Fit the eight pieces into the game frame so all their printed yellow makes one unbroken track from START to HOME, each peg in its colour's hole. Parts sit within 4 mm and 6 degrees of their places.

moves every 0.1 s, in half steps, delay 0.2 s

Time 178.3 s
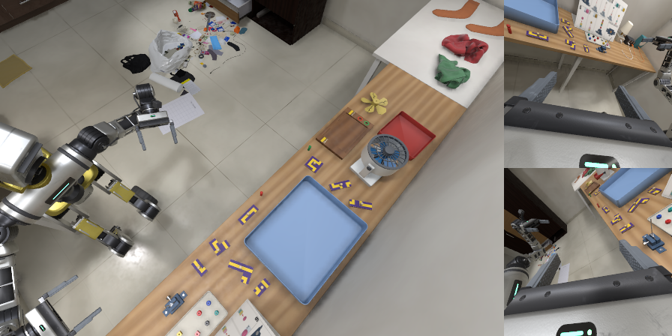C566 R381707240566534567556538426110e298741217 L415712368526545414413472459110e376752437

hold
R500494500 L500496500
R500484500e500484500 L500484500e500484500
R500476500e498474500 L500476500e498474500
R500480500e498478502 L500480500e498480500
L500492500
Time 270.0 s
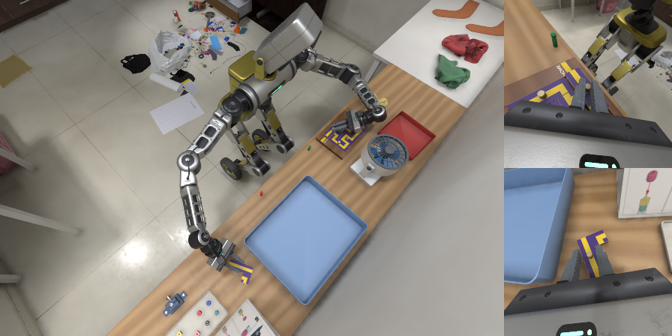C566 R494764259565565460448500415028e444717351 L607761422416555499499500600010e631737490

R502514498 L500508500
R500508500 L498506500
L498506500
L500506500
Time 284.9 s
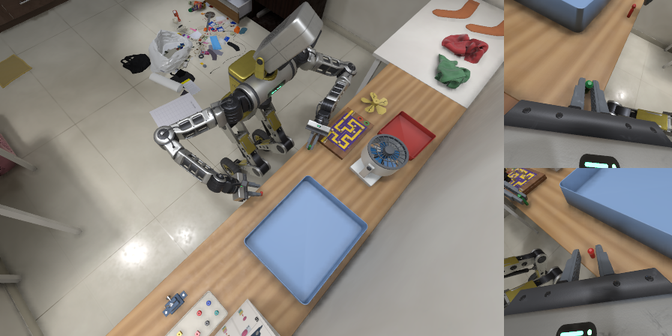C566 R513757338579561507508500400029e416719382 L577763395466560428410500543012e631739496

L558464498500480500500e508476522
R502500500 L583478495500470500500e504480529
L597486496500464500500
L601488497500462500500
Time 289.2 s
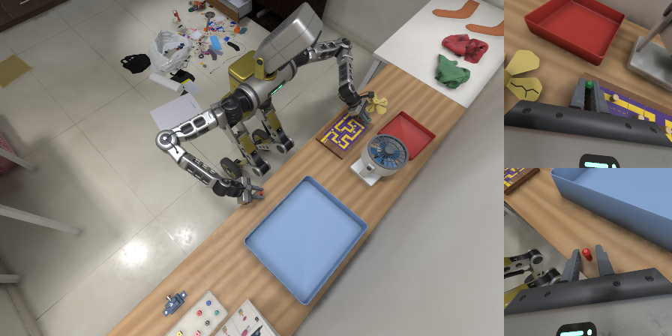C566 R517767337579561507508500400029e418718377 L658764434568560458448501415012e625729528

hold
hold
R500500500500500500471 L500502500500500502516
hold
hold
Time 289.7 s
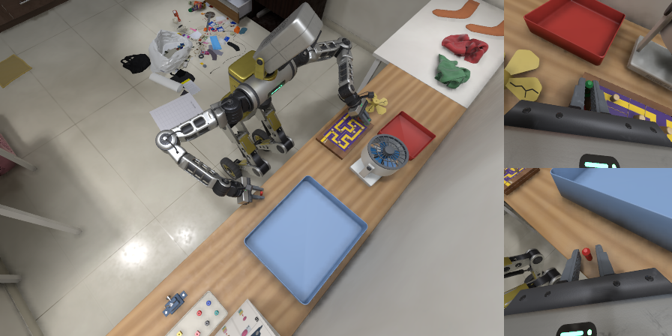C566 R517767337579561507508500400027e418718377 L658764434568560458448500415026e625729528

L500500500
R500496500 L498496502
R500490500 L495490503
R500478500 L493480505
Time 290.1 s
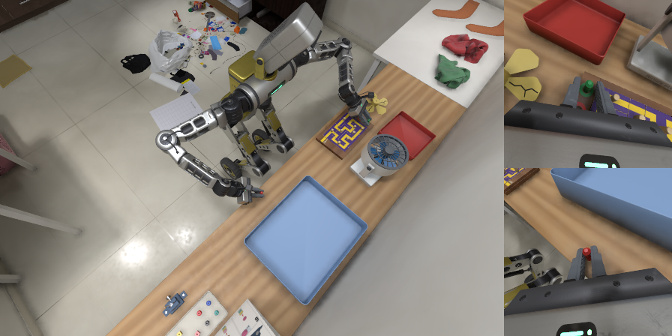C566 R517766337579561507508500400012e418718377 L658764434568560458448500415028e625729528

R500462500e494504509 L490468508
R505450505e494506509 L497458512500504498500
R512444511 L509456516500510498500
R528450522500496500500 L526458520500518500500
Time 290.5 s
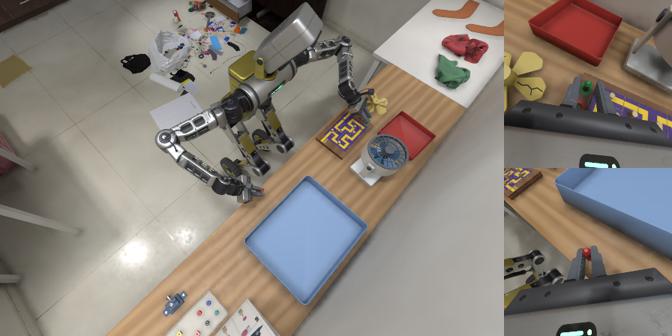C566 R518757338579561507508500400012e418719379 L657756436567560457446500416028e625726530

R551462538500492500500 L548460525498528500500
R569474552500490500500 L563466530498534500500
R577480559500490500500 L569470533498536500500
R581482562500490500500 L569474533498534498500
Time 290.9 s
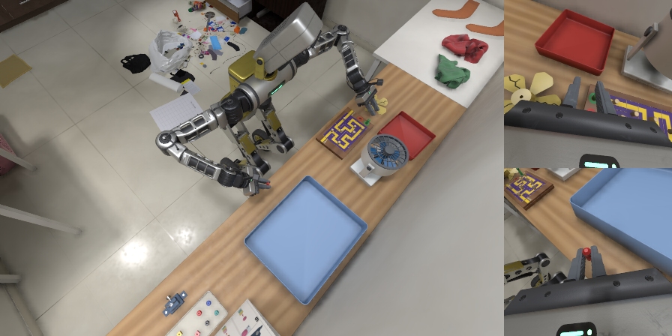C566 R528750345578561510513500401012e421717373 L666749441558560445431500427028e618716541

R583482563500488498500 L565480530498532498500
R583482563500488498500 L552486523498526498500
R583484563500490500500 L534492515498518498500
R581486562500490500500 L517496508498510500500
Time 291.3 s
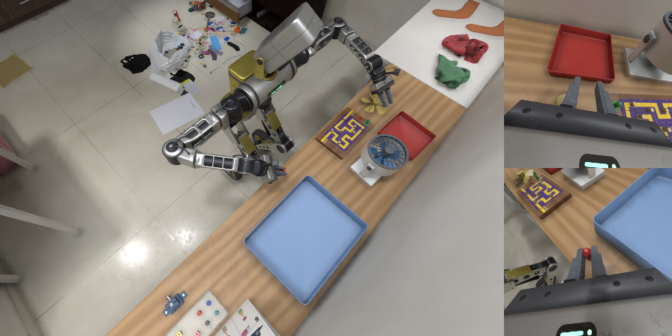C566 R546746360577561517521500402012e432714360 L680744448545558432417500445028e615713545

R581490562500490500500e588482441 L505500503500504500500
R583494563500490498500e595476447 L500500500
R583496561500488498500
R583498561500488500500
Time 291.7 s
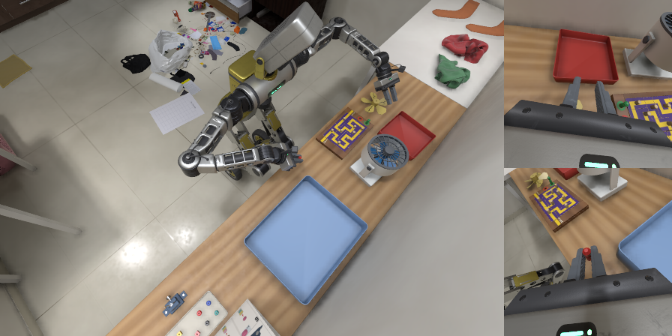C566 R566744376575561524530500405012e452710347 L682743449542558430414500449028e615713545

R583498563500490500500
R580500564500490500500
R581500562500490500500
R583500563500490498500
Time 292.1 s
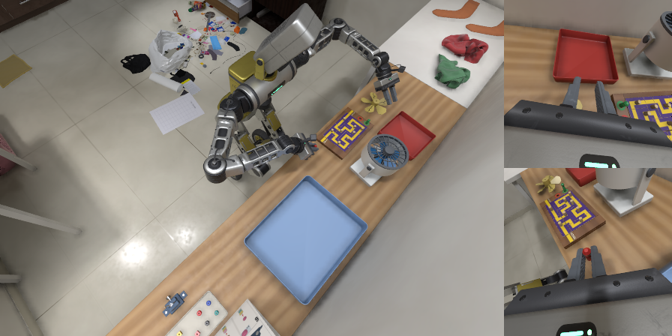C566 R582743388573561530538500407012e477706341 L682743449542558430414500449028e615714545

R583500563500490498500e610488511
R581500562500490500500
R581500560500488500500
R583504561500488500500
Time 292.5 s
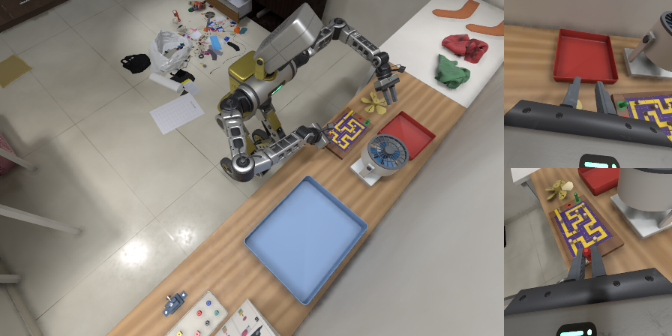C566 R601743403571561536545500411012e502704343 L682743449542558430414500449028e615713545

R583508561500490498500
R581512560500490498500
R581514560500490500500e585510553
R582516558500490500500
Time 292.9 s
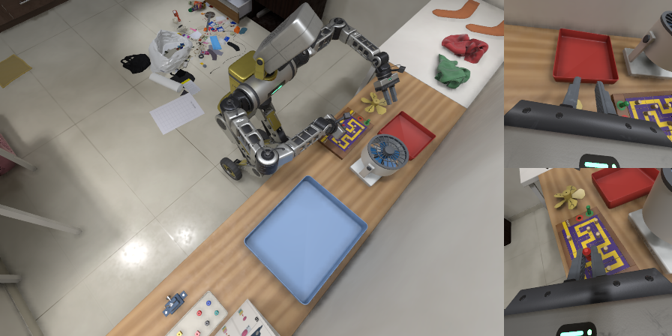C566 R619745417567561542553500415012e523707352 L682743449542558430414500449028e615713545

R582518558500490500500
R582518558500490498500
R582518558500488498500
R573518552500490500500
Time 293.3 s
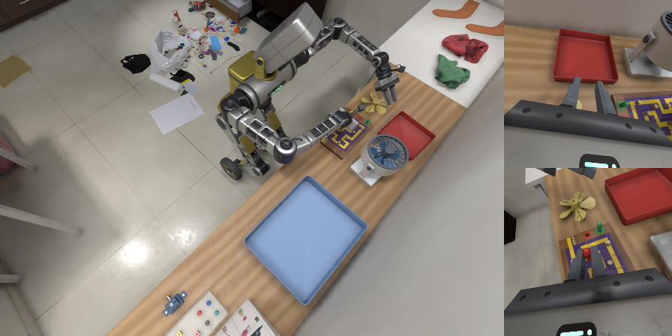C566 R637749432563561547560500420012e541712367 L682743449542558430414500449028e615713545

R557520541500494500500
R538522524498496498500 L500500500
R521524509
R508526502
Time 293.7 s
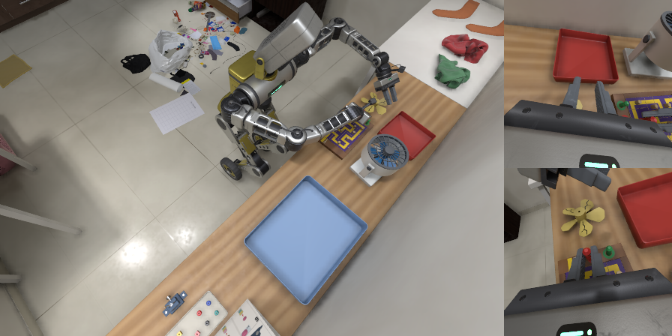C566 R650754442560561551565500424012e550719383 L682743449542558430414500449028e615713545

R502524498500500500500
R500522500
R500516498
R500512498
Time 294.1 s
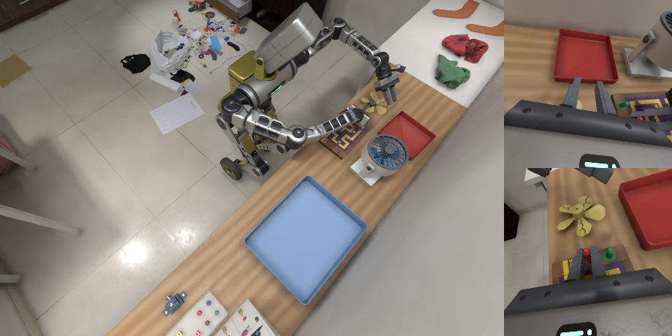C566 R650759442561561551565500424012e551722385 L682743449542558430414500449028e615713545

hold
hold
hold
R500502500
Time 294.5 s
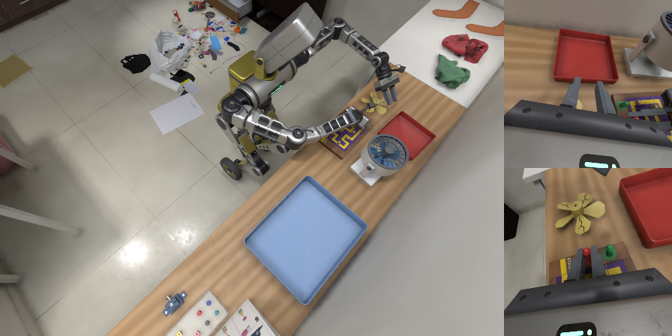C566 R650760442561561551565500424012e551723385 L682743449542558430414500449028e615713545

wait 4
R500500502
R500504502
R500508502
R500510500
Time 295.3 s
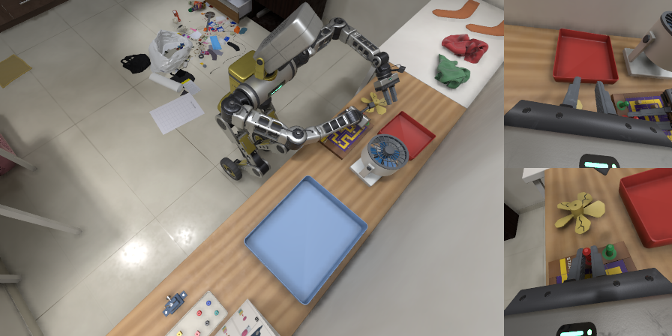C566 R650760442561561551565500424012e551723385 L682743449542558430414500449028e615713545

R500508500
R500508500
R500508500
R500508500
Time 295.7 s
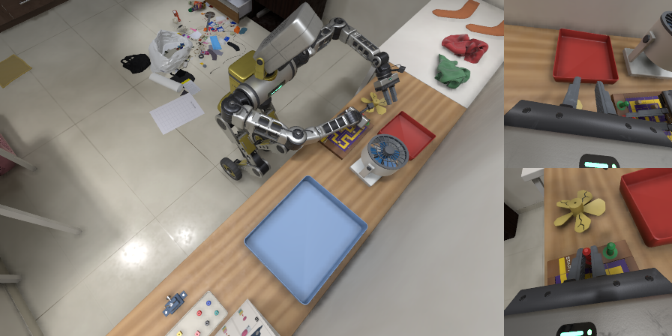C566 R650762442561561551565500424012e551724385 L682743449542558430414500449028e615713545

R498510500
hold
hold
R500502500500500502516
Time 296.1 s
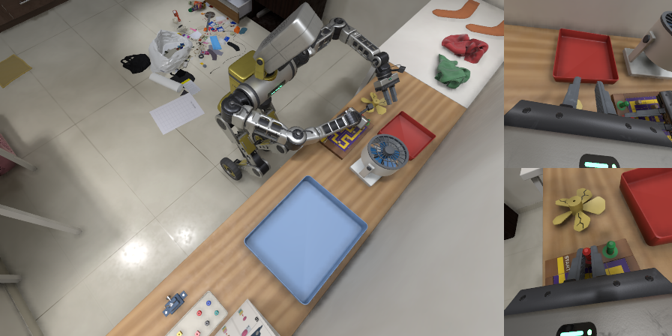C566 R650763442561561551565500424012e551725385 L682743449542558430414500449028e615713545

hold
hold
R500498500
hold
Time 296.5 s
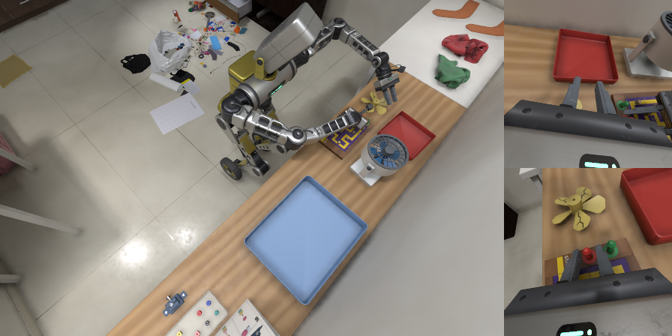C566 R650764442560561551565500424028e551725386 L682743449542558430414500449028e615713545

R498492498
R495484495
R490472492
R486462491
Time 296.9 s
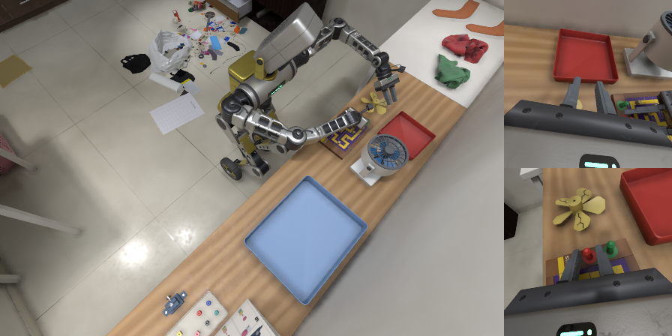C566 R649761441560561551565500424028e551724385 L682743449542558430414500449028e615713545

R478448489
R468436487
R456428486
R448422487
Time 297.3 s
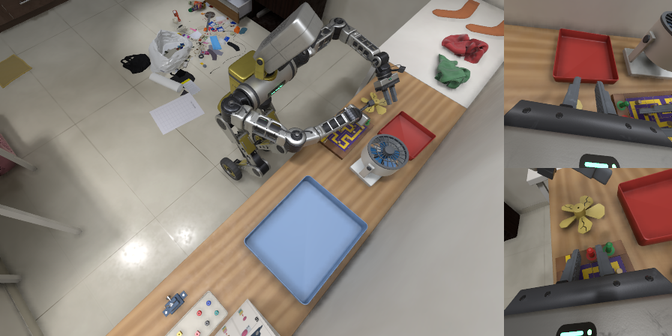C566 R643749439560561551564500424028e548716377 L682743449542557430414500449028e615713545

R446426486
R451436490
R465456492
R477472495
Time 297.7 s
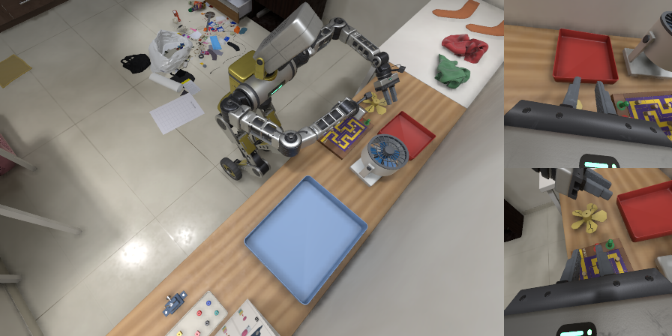C566 R632733436561561551564500423028e540706368 L682743449542557430414500449028e615713545

R488488497
hold
hold
hold
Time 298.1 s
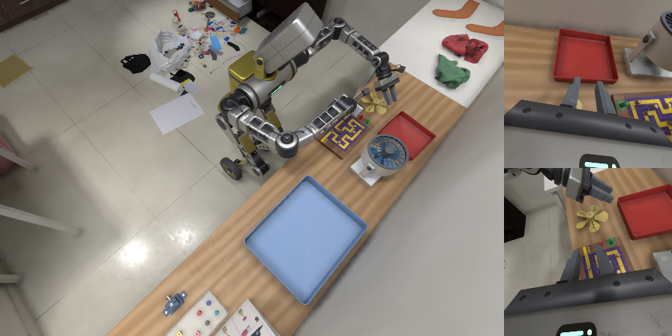C566 R630731435560561551565500424028e538703366 L682743449542558430414500449028e615713545

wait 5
R500498500
hold
hold
hold
hold
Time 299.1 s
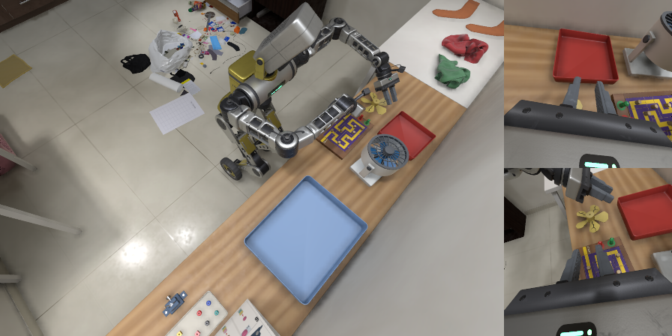C566 R630731435560561551565500424028e538703366 L682743449542558430414500449028e615713545

hold
hold
hold
hold
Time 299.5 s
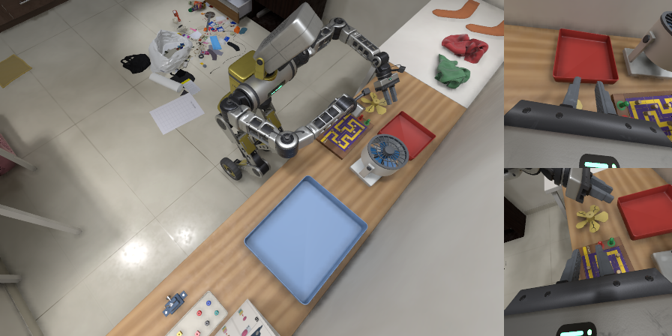C566 R630731435560561551565500424028e538703366 L682743449542558430414500449028e615713545

done
